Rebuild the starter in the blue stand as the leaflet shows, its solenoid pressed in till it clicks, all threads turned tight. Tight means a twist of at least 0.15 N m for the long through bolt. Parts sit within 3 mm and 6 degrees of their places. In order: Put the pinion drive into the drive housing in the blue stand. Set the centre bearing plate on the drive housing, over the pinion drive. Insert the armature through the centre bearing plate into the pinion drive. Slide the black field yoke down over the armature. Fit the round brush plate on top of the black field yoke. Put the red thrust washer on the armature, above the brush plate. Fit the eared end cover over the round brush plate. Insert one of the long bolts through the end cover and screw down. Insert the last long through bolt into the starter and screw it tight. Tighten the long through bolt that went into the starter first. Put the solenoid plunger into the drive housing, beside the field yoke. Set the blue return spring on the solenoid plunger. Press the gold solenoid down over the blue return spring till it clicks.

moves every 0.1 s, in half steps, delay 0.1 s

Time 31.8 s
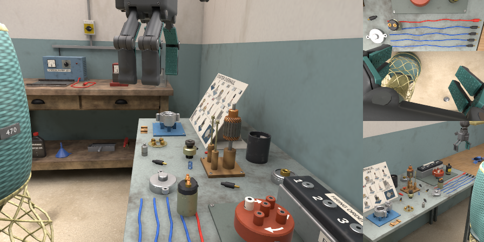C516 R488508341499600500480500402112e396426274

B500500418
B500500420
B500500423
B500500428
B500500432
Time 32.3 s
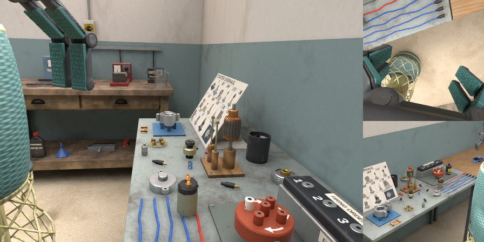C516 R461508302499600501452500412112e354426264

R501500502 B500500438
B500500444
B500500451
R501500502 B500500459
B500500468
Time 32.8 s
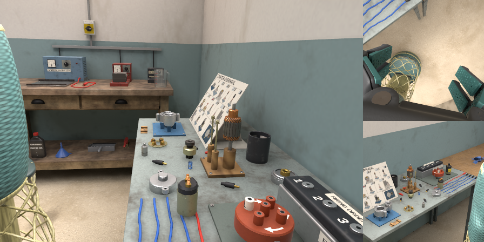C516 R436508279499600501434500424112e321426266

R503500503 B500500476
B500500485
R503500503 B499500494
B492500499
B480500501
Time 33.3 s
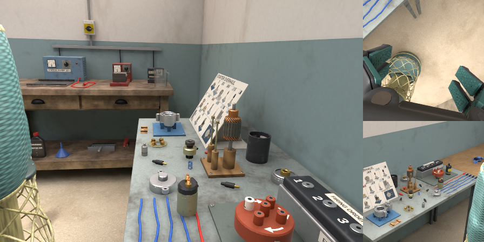C516 R428508274499600501430500429112e310426268

B467500501
B455500501
B446500501
B441500501
B440500501
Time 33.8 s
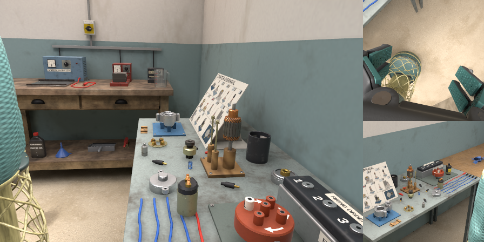C516 R412508290499600501430500429112e297425282

B443500501
B448500501
B458500500
B471500500
B485500500
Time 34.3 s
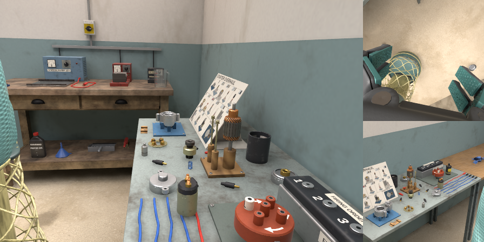C516 R393508310500600500430500428112e277425302

B496500502
B500500508
B501500516
B501500524
R503498503 B500500532
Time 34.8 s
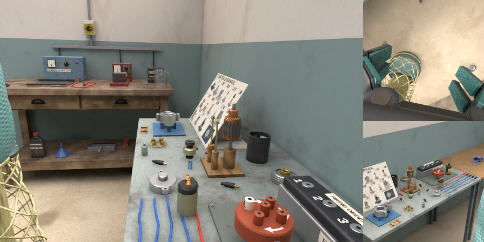C516 R396508314499600501433500426112e277426304

B500500539
B500500546
R501500502 B500500552
B500500558
R501500502 B501500564
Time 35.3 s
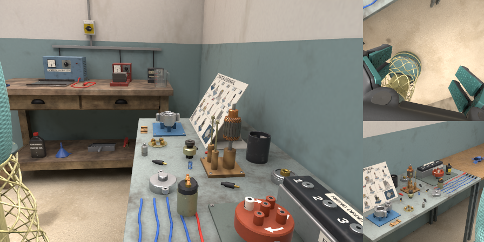C516 R417508330499600500446500416112e300425301

B500500569
B500500572
B500500576
R501498502 B500500579
R501500502 B500500582
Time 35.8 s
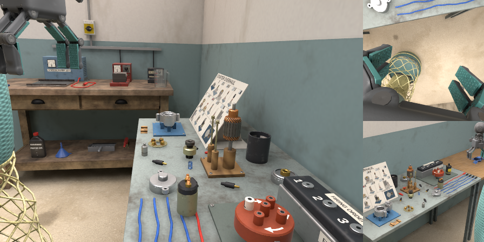C516 R444508364499600500470500405112e338425304

B500500583
B500500583
B500500583
B500500583
B500500582
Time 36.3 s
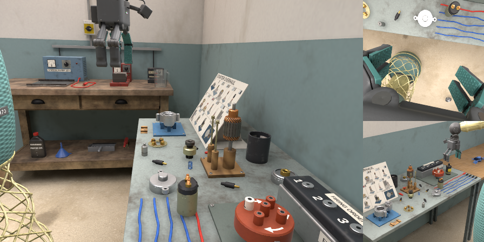C516 R462508411499600500501500400112e380425321

B500500579
B500500576
B500500572
B500500568
B500500564
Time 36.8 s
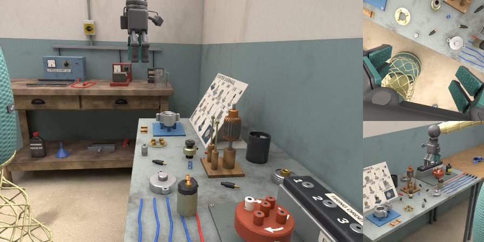C516 R465508460499600499532500405112e417425353

B500500558
B500500551
R499498498 B500500545
B500500538
R500500498 B500500531
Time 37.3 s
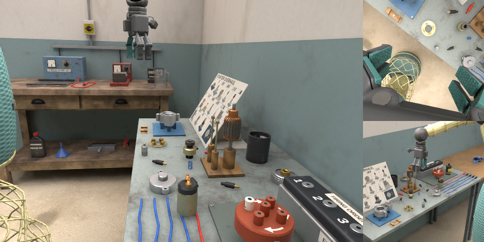C516 R460508488499600499548500412112e431425372

B500500523
B500500516
R499500498 B500500508
hold
hold
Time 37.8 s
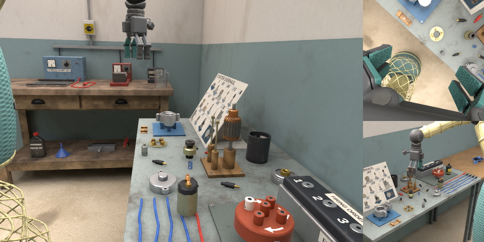C516 R457508497499600499554500416112e436425381

R500498500
hold
hold
R500498500
R505490497500502500500
R510486494500504500495
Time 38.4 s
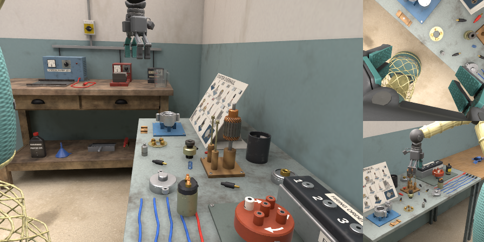C516 R457508497499600499554500416112e436425381

R520500486500510500500
R534524480500518500489
R551546470500526500500e512516484
R566560461500534500493e517522480
R571566454500536500500e517524480
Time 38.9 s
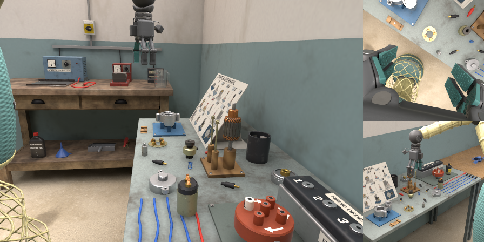C516 R466513491499600499539500408097e437427378

R573568454500536500493e517522484
R573568454500538498500e518522486
R573568454499538498493e519522490
R573570454499538498500e520522493
R573568454500538498493e520524495
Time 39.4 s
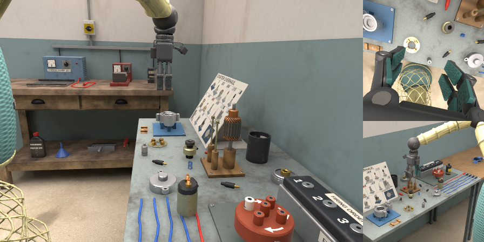C516 R486532478499600499505500400077e442433374

R573568454500538500500e521524497
R571570456500536500495e522526501
R561568462499534498500e521522505
R547564470499530498500e518520509
R532550481500522498500e516516510
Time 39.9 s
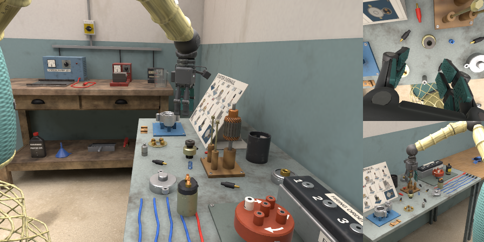C516 R505551467499600500471499404064e448441373

R519544488500512498500e515516508
R517554490e518520509
R515568491e524526512
R509560496e520524511
R502542499e514516510
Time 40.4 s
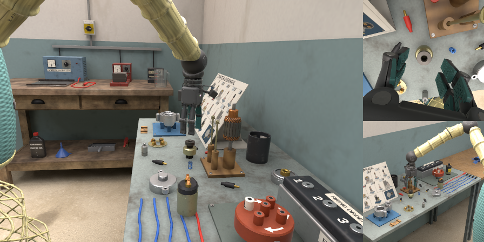C516 R510567463499600500464499407064e454446376

R498518500e507508506
R498504501
hold
hold
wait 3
R498498501
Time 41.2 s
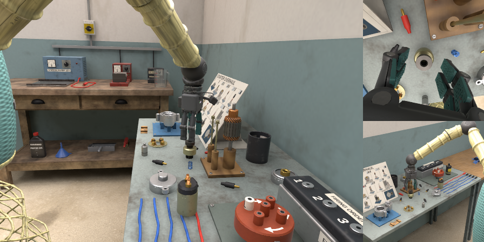C516 R510571463499600500464500407064e455448377

hold
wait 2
R498512500
R496526499
R496526499498502500500
R498518500
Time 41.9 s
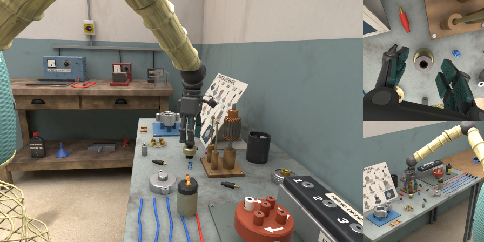C516 R510574463499600500464499407064e456449378

R498508501500500500500
hold
hold
R500500500500500500460
R498500501500500500460
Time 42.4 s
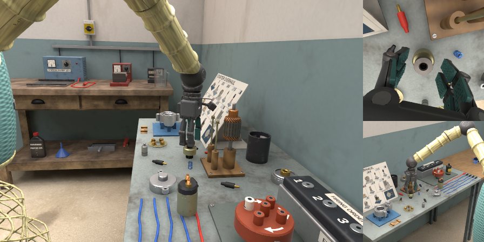C516 R510576463499600499463499407064e457449379

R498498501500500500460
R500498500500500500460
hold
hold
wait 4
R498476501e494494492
